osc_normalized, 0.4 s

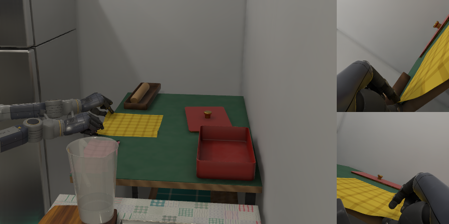R 571 53 12, 71 33 -63, 69 -12 71, 6, tips 15 33 124, 15 64 125, 6 43 74, -10 40 66, -21 39 59. L 636 252 13, 68 40 -61, -69 8 -72, 0, tips 15 -36 125, 17 -51 125, 6 -43 75, -10 -40 66, -22 -39 59. Base. Camera 500 -1440 590, 21 92 -32, 98 -22 0

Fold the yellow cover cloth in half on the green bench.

[-0.018, 0.003, -0.017, 0.000, 0.000, 0.000, 0.99, 0.001, 0.029, 0.000, 0.009, -0.032, 0.001, 0.000, 0.000, 0.000, 0.000, 0.000, 0.000, 0.000, 0.000, 0.000, -0.014, 0.001, -0.016, 0.000, 0.000, 0.000, 0.99, 0.001, -0.011, -0.004, -0.002, -0.010, 0.008, 0.000, 0.000, 0.000, 0.000, 0.000, 0.000, 0.000, 0.000, 0.000, 0.000, 0.000, 0.000]
